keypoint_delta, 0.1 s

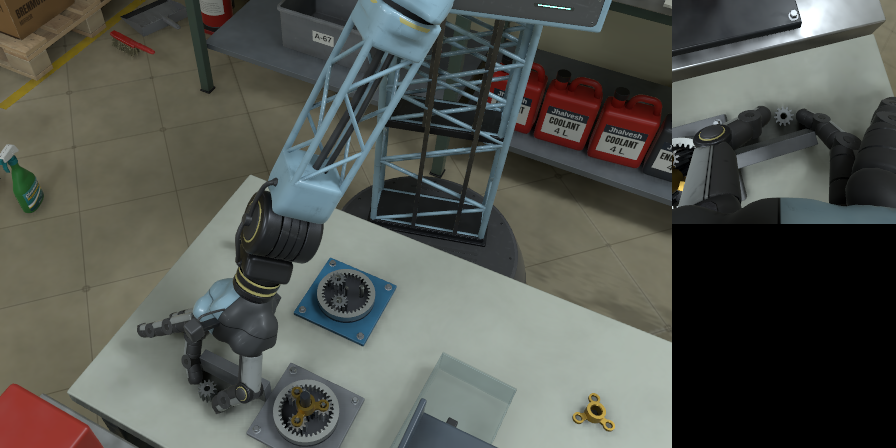R -177 879 432, -40 84 -36, -69 -3 72, 34, tips 0 -30 175, 30 122 159, 0 27 178, -30 125 157. Camera 903, 0 77 64, 100 0 0

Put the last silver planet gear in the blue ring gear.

R500501500494500506505500495t500504500i500503497m500497500r500501500
